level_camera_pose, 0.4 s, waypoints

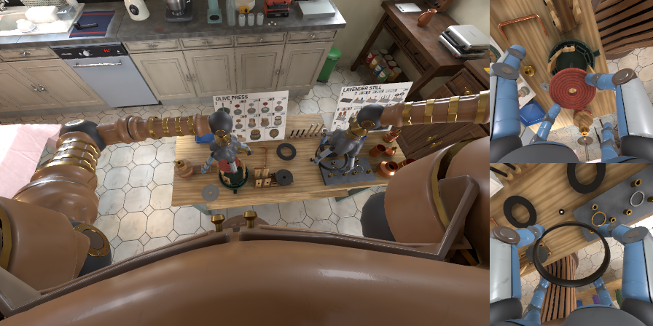R 416 722 372, 0 100 0, 37 0 -93, 140, tips 0 -79 180, 79 0 179, 0 80 179, -80 0 179. L -82 732 354, -1 100 1, 45 1 -89, 79, tips 0 50 178, 116 0 177, -1 -49 178, -126 0 173. Base. Camera 1743, 0 91 42, 100 0 0
R604680343500600500537500407140t500500500i500500500m500500500r500500500 L479683338499600501545501411079t500500500i500500500m500500500r500500500 B500500500

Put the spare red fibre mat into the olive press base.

R604680343500600500537500407125t499518499i467503496m498463496r538504495 L483686337500600501541500409064t500488496m501517494r497500498
